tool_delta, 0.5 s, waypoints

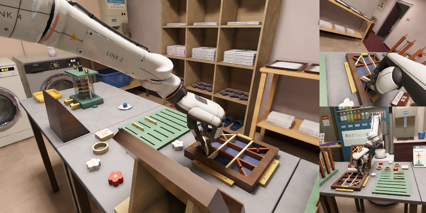R 144 358 521, 10 99 6, 99 -9 -10, 0, tips 22 55 176, 24 78 178, 9 64 89, -14 61 80, -31 59 72. Base. Camera 416, -1 40 92, 100 2 0

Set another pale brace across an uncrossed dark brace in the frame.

R498500504499498500500t502510497i501490497m500500500r500500500l501500500 B500500500
